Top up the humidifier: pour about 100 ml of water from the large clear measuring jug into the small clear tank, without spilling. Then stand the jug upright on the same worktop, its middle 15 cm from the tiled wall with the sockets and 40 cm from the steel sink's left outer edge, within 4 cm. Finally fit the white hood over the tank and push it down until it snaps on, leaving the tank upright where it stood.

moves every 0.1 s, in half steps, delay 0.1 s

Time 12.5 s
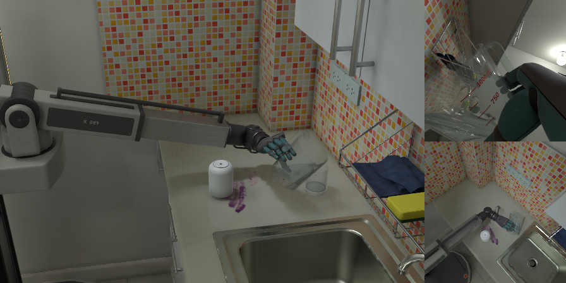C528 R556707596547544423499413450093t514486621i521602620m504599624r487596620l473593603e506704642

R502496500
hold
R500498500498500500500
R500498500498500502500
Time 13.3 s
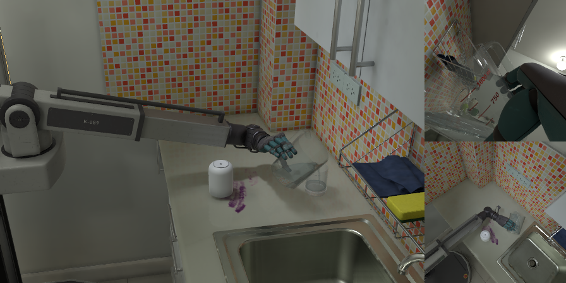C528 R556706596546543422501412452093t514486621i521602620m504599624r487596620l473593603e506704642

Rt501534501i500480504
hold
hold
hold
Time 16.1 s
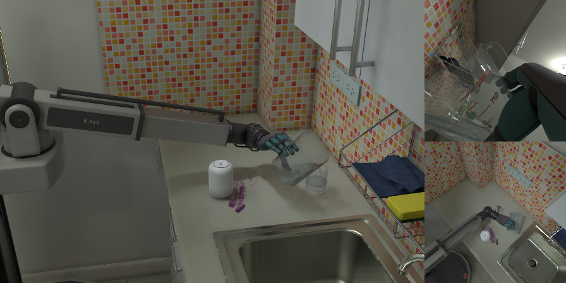C528 R556704597543542420505411456093t515486621i521602620m504598624r487596620l473593603e506703643

hold
hold
hold
hold
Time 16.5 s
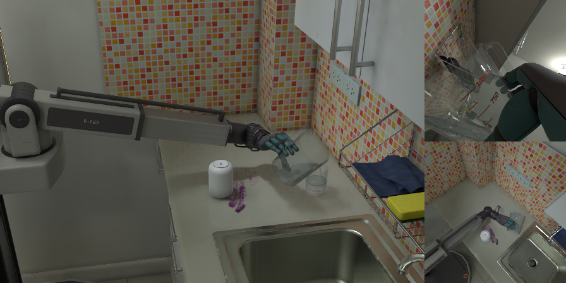C528 R556704597543542420505411456093t515486621i521602620m504598624r487596620l473593603e506703643

hold
hold
hold
hold
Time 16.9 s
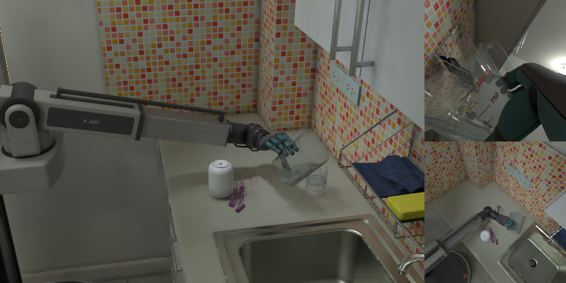C528 R556704597543542420505411456093t515486621i521602620m504598624r487596620l473593603e506703643

hold
hold
hold
R496506496504500494500
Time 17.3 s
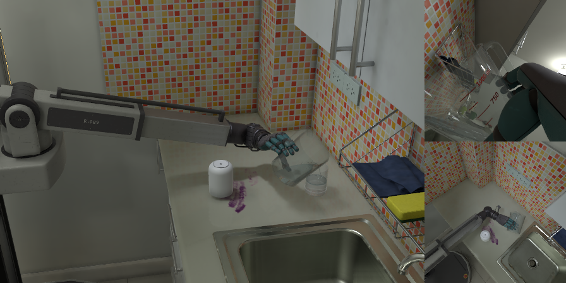C528 R556704597543542420505411456093t515486621i521602620m504598624r487596620l473593603e506703643

R494514494511498487500
R494514494513498485500
R494512494513500485500
R494512494515502485500
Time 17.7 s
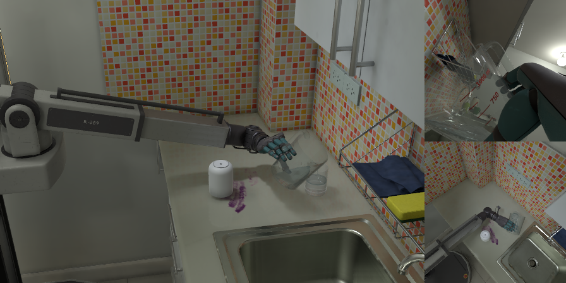C528 R555707596548544424498414449093t515486621i521602620m504598624r487596620l473593603e505704642

R494512494515500485500t500532501i499481503r501495501
R492512492513500485500
R491512489513500487500
R492508494508500492500
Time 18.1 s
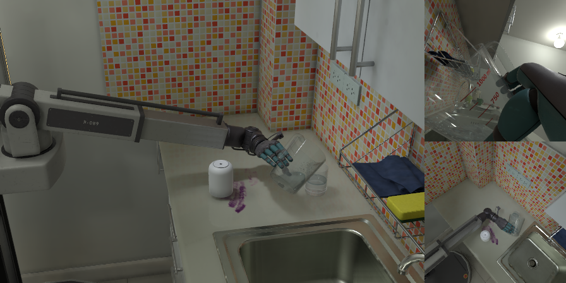C528 R554710595553545429488421440093t515486621i521602620m504598624r488596620l473593603e504705641

hold
R500498500
hold
hold
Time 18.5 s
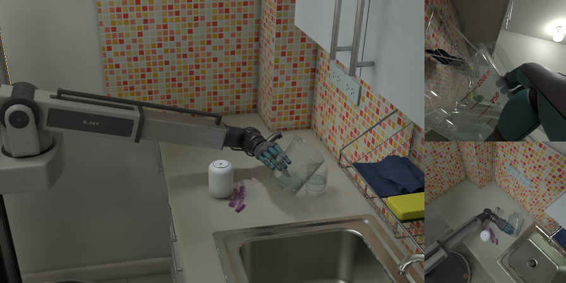C528 R553711594554546430486423438093t515486621i521602620m504598624r488596620l473593603e503705640

hold
hold
hold
hold
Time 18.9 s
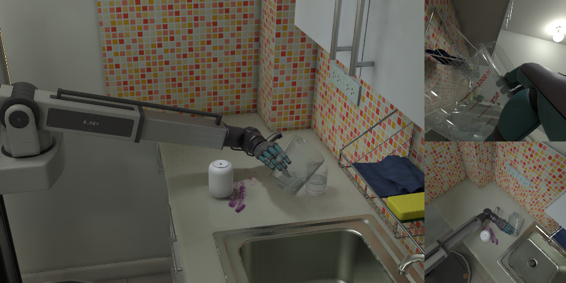C528 R553711594554546430486422438093t515486621i521602620m504598624r488596620l473593603e503705641

hold
hold
hold
hold
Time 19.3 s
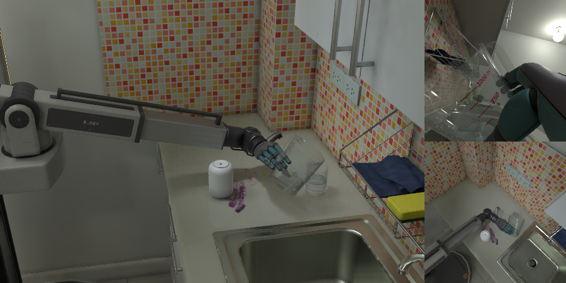C528 R553711594554546430486422438093t515486621i521602620m504598624r488596620l473593603e503705641

hold
hold
Rt499532501i500482504
R500500498500500498500
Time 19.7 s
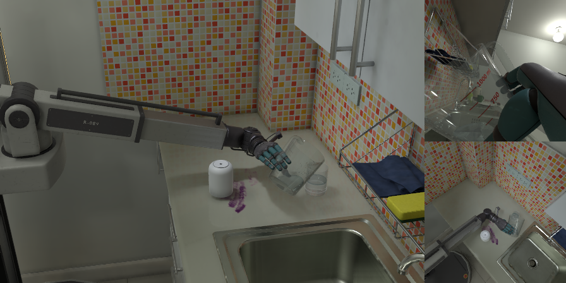C528 R553711594554546430486422438093t515486621i521602620m504598624r488596620l473593603e503705641

R496502496504500494500
R492506492509500491500
R486512493515500483500
R482516501523498477500
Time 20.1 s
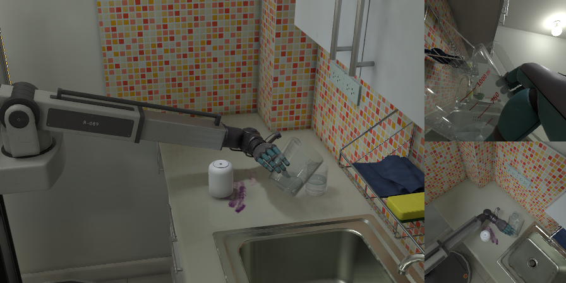C528 R552712593557546432482426435093t514486621i521602620m504598624r488596620l473593603e503705640

R482512525530492476500
R487506553532488474500
R489502575532486476500
R493500590531482478500
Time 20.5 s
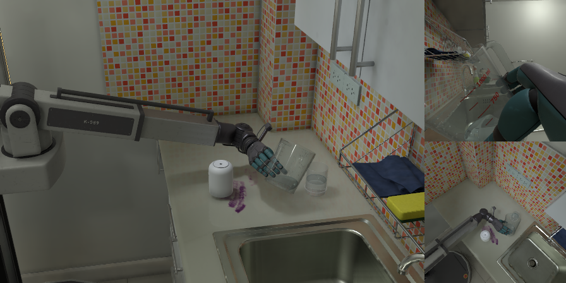C528 R549715602570547446474447419093t514486621i521602620m504599624r488596620l473593603e497703643

R498498596531480478500
R504500598531480478500
R512502601529478480500
R518504601527476484500
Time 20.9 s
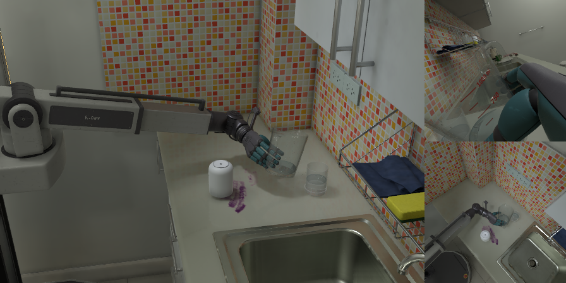C528 R550715625585543469480473406093t514486621i521602620m504599624r488596620l473593603e490699656

R522506602523476485500
R526508600521474487500
R528512598517472489500
R530514596515472491500
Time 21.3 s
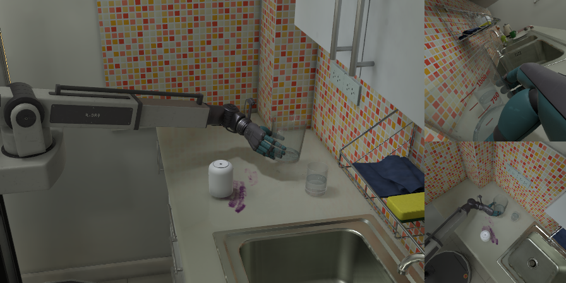C528 R556716649593536493496491401093t514486621i521602620m504599624r488596620l473593603e487698669

R532518596510472495500
R532524592508472494500
R527534576506476494500t501532501r500495501
R521542551504482496500
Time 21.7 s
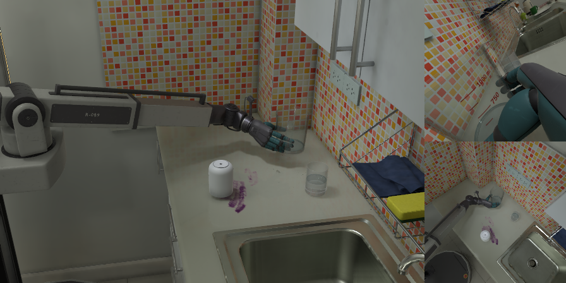C528 R563721671594531514515499401093t514486621i521602620m504599624r488596620l473593603e489703679

R512540527502488498500
R504534506
R500526496
R500518496
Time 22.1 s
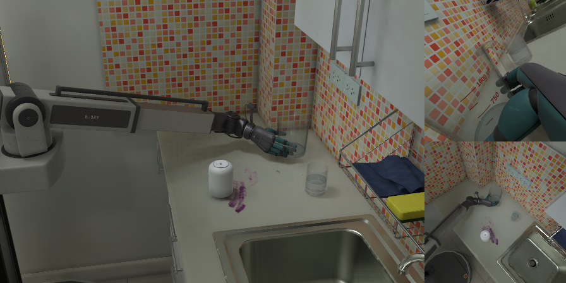C528 R565729676593529521522500402093t514486621i521602620m504599624r487597620l473593603e490711682

R500512498
hold
hold
R500504498t500527502i500485504m500487501r500496501
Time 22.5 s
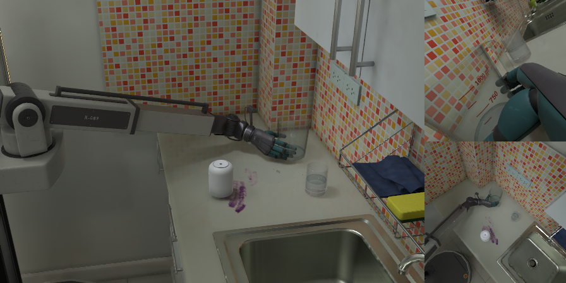C528 R565731676593529521522499402093t515486621i521602620m504599624r487596620l473593603e490713682

Rt500511502i500494502m500495501r500498500
Rt499500500i499500500m500501500r500501500
Rt499499500i499500500l500501500
Rt499499500i499500500m500501500r500501500
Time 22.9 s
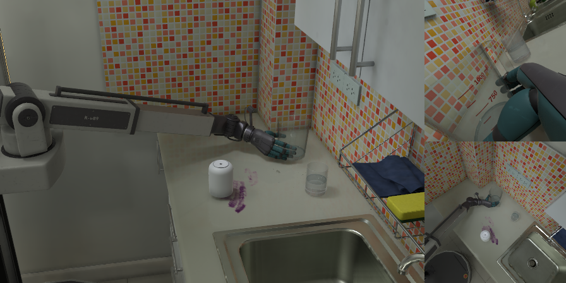C528 R565732676593530521522499402093t516485621i522603619m504600624r488597620l473593603e490713682

Rt499500499i500501500r500501500l500502499
Rt499499498i500502499m500502500r500503500l500502499
Rt499495496i500507496m500507497r500508499l500506497
Rt502492494i500510493m500512494r500513495l499510494
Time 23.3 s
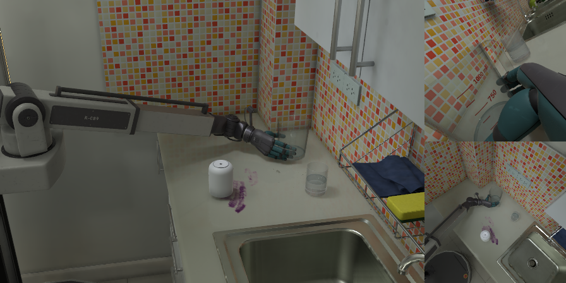C528 R565732676593530521522500402093t515483619i521605619m504601624r487600620l472595602e490714682

Rt500491496i500511493m500513493r500515493l499515491
Rt498494497i500508494m500512493r500510494l500512492
Rt498496498r500508495
Rr500505497l500505496
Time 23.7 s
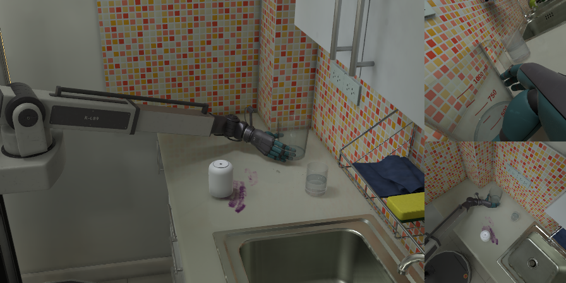C528 R565732676593530521522500402093t515475615i521617611m504616616r487615614l472610593e490714682

Rt500501500l499504496
Rm500502499r500502499
Rr500501499
hold
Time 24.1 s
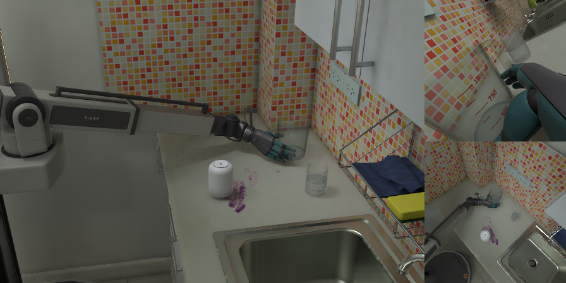C528 R565732676593530521522500402093t515477615i521618610m504618615r487619611l471614589e490714682

hold
R490498497m500502499
R474494496
R454490495
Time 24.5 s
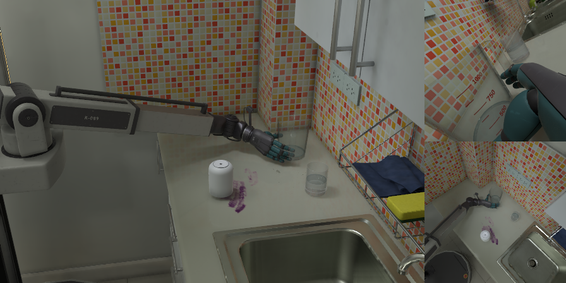C528 R563731676593530521522500402093t514476615i521618610m504619614r487619610l471614588e489713682

R438486494500500502500t501501501i500497502m500499501l500499501
R424472491500502502500t501505502i500494504m500495504r500496503l500495504
R415454487498504504500t501509504i500491506m500491506r500493505l500492506
R418444471495508514500t500511505m500489506r500490507l500490508
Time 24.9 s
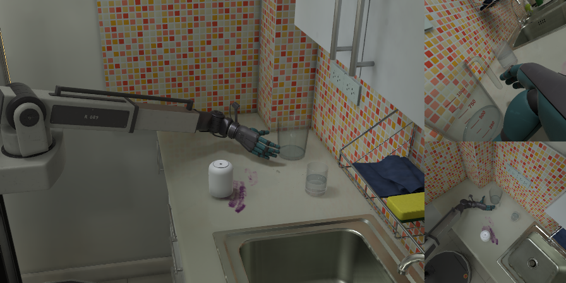C528 R548727675593531520521499402093t515479616i521614613m504617616r487618612l471612591e477709680

R429438450493512524500t500509505i500494504m500494504r500492505l500495504
R440438434490516529500t500505503i500495503m500495503l501495504
R446442425490516533500m500497502r500496502
R449446419490516533500t500499499i500496502l500498501
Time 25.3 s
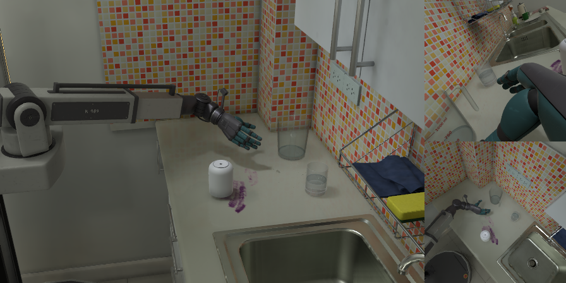C528 R532714664587548510513497401093t515488622i521606618m504608621r487609618l472604597e463692675

R451450413492514534500t500508500i500492502m500494501
R451458411494512536500t500501500i500499500m500499500
R451466409496512536500i500502499
R450474407498510534500t500496500
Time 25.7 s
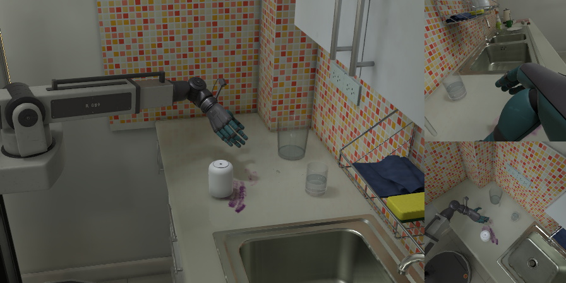C528 R519705645572569499505494400093t515492622i521601619m504604622r487606619l471603598e458675663

R448484405500510532500
R448494405502510532500
R448502407504510530500
R455508419506508526500
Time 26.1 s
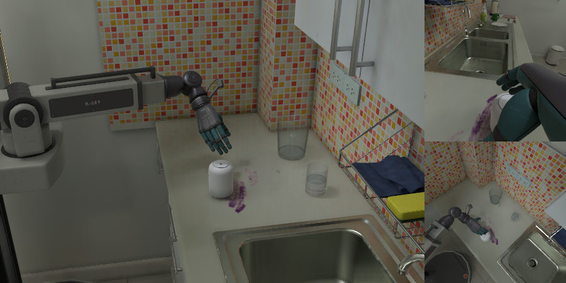C528 R506703625554584496499496400093t515489622i521604618m504606622r487606619l471603598e454664647

R464508436505506520500
R475506454503504514500
R486504473501502510500
R495502486
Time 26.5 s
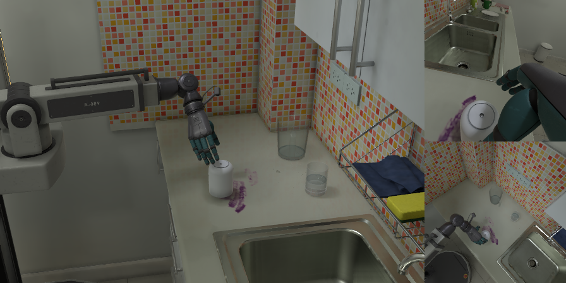C528 R498705613542591498496500400093t515489622i521604618m504606622r487606619l471603598e451662635

hold
hold
R506516498t500501500r500499500l500499501
R510532499t500503501
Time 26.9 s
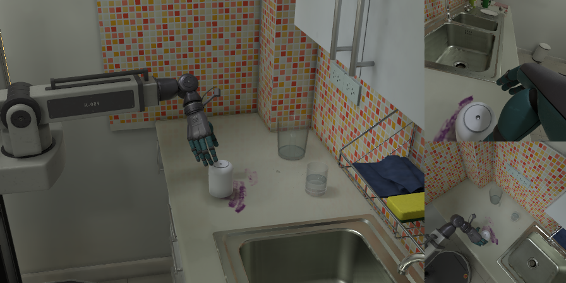C528 R497705612541591498496500400093t515489622i521604618m504606622r487606619l471603598e451661634

R516548499t500508502i500498501m500499501
R518558499t500501500i500501500m500501500
R516556499t500504500i500499500m500499500
R514548499502500500500t500497499i500499500m500499500r500498500l500499501
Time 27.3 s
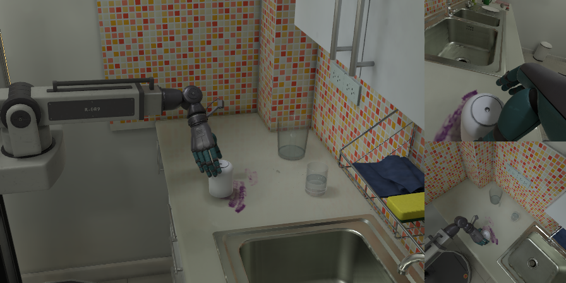C528 R500716612541591498496499400093t515494623i521604619m504606623r487605619l471601598e454670634

R510534499t500501500m500499500
R506522498t500505501i500497501m500498501
Rt500499499i500500501
R502502498t500501500i500502499m500498500
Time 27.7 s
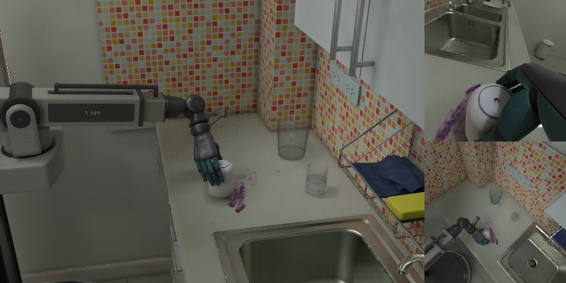C528 R502723612541591499496500400092t515496623i521602619m504604623r487603619l471600599e456676634

R502500498t500507501i500499500m500496500r500496500l500497501
Rt500502500i500499501m500498500l500498501
Rt500504499i500496501m500496500r500493500l500496502
Rt500504499i500494502m500493500r500494500l500497502
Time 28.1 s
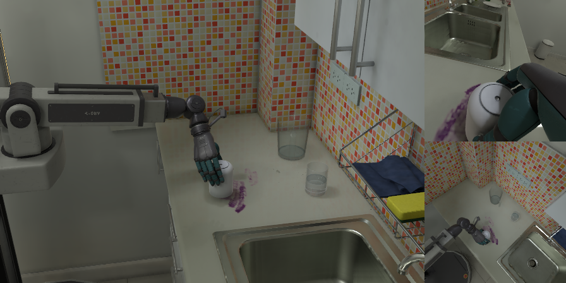C528 R502723612541591499496500400087t515499623i521602620m504601623r488600619l472598600e456676634

Rt500507499i500492502m500490500r500494500
Rt500504500m500495500r500494500l501497501
Rt500499500i500506498m500495500r500495500l501497501
Rt500507501i500501500m500499500r500500501
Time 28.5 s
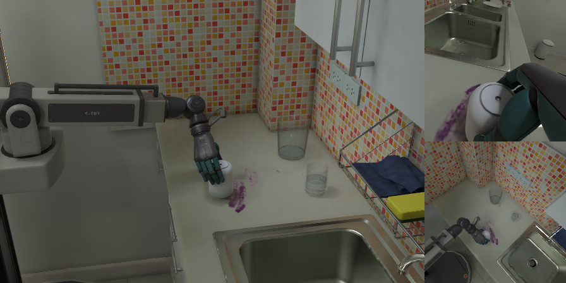C528 R502723611541591499496500400079t515501622i521596621m504593623r488592619l472594602e456676634

Rt501523500i500492502m500496500r500502500
Rt502537496i499482504m500491500
Rt502538494i499481503m500488500
Rt502538493i499480503m500486499r500499500l500499501
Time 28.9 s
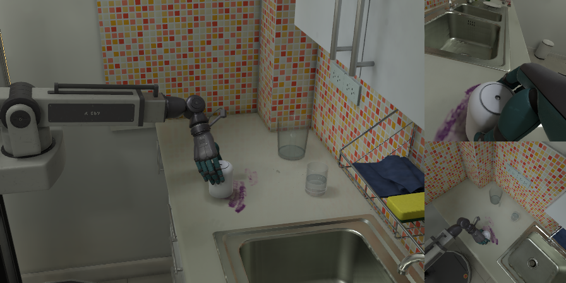C528 R502723612541591499496500400076t515504623i521598621m504593623r488593619l472593603e456676634

Rr500498500l500498501
hold
Rt502539492
hold
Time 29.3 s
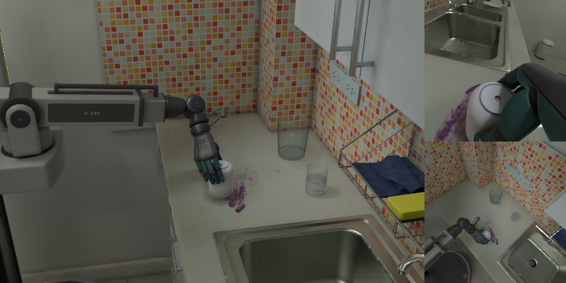C528 R502723611541591499496500400076t515504623i521597621m504592623r488591619l472591603e456676634

hold
hold
R502486498
R504468500
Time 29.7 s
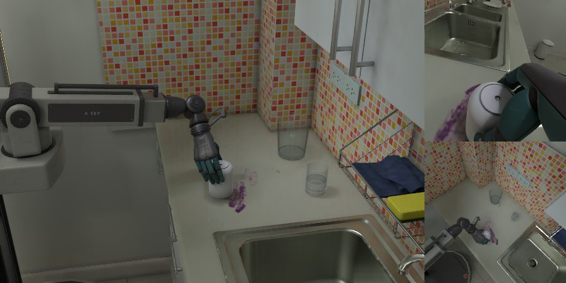C528 R502723612541591499496500400076t515504623i521597621m504592623r488591619l472591604e456676634

R516450501498498500500
R534436504496496500500
R560432508494494502500
R583436511492490502500
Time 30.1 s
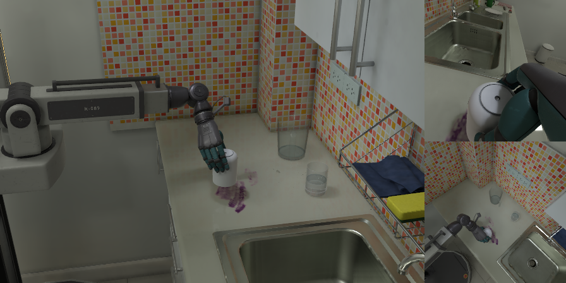C528 R507711612541591498498498400076t515504623i521597621m504592623r488591619l472591604e459668635

R597444514492488502500
R599452514492488502500
R601458514492488500500
R603464514490486499500
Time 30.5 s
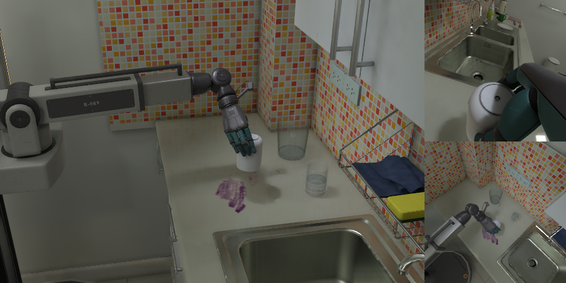C528 R528699615539592495507492401076t515504623i521597621m504592623r488591619l472591604e477658638

R605472514490486499500
R607478515492486498500
R609488515492486498500
R609498515490486497500
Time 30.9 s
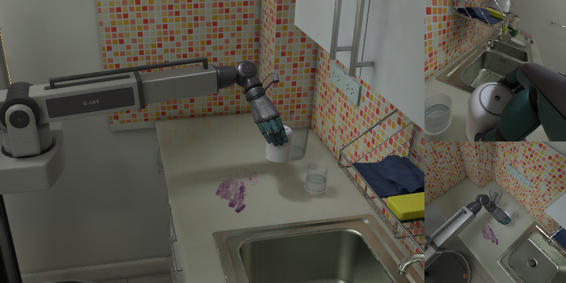C528 R552693618539592492517485403076t515504623i521597621m504592623r488591619l472591604e498654642

R601510512492488496500
R590516509494488496500
R570518506496490496500
R550518505496494496500
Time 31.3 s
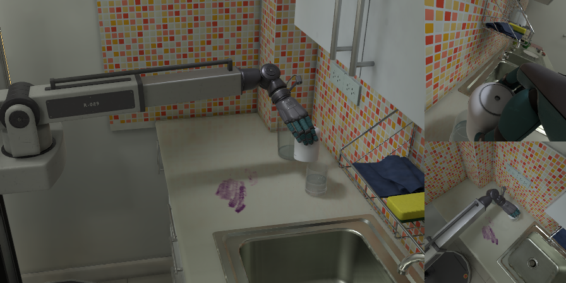C528 R573695620541591491525479406076t515504623i521597621m504592623r488591619l472591604e517657645

R532514504498496496500
R518508501
R508504498500498498500
hold
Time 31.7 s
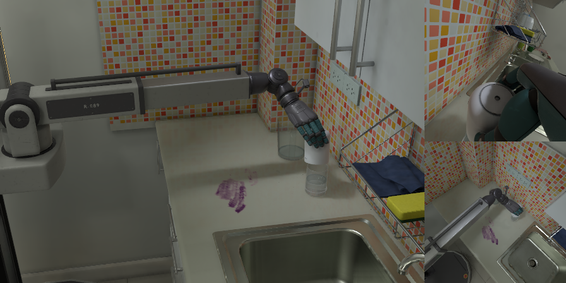C528 R580697620543590490527477406076t515504623i521597621m504592623r488591619l472591604e523661645

Rt503539492i499482502m501487499
hold
hold
hold
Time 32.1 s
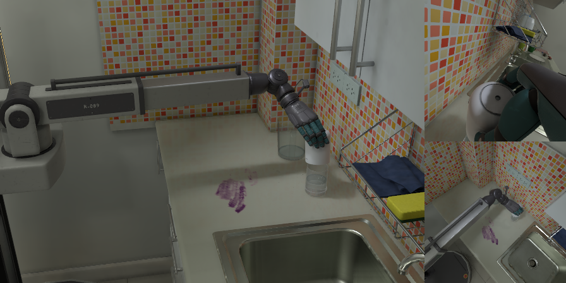C528 R580697620543590491527477407075t515505623i521597621m504593623r488591619l472591604e523661645

R500500500
R500504500
R500508498502500500500
R500510498
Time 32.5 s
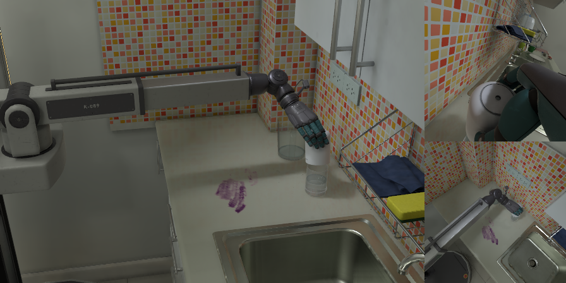C528 R580698621544590491527477407075t515505623i521597621m504593623r488591619l472591604e523661645

R500510498
R500510498
R500508496
R502504492
